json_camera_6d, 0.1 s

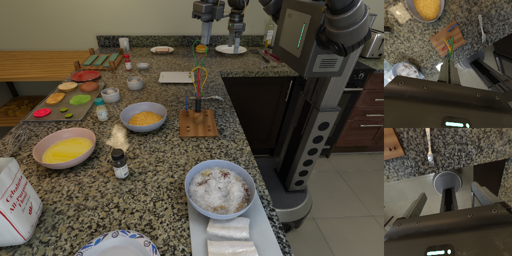R 205 -403 1103, -1 82 58, -9 -57 81, 110. L 46 -308 773, -9 77 63, 67 -42 61, 2. Camera 559, 1 -82 -58
{"right": {"position": [0.205, -0.403, 1.103], "rotation": [-0.996, 0.043, -0.075, -0.086, -0.575, 0.814], "gripper": 0.110}, "left": {"position": [0.046, -0.308, 0.773], "rotation": [-0.740, -0.472, 0.480, 0.667, -0.423, 0.613], "gripper": 0.002}}

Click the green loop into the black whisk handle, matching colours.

{"right": {"position": [0.205, -0.403, 1.103], "rotation": [-0.996, 0.043, -0.075, -0.086, -0.575, 0.814], "gripper": 0.110}, "left": {"position": [0.046, -0.278, 0.794], "rotation": [-0.738, -0.475, 0.480, 0.669, -0.423, 0.611], "gripper": 0.000}}
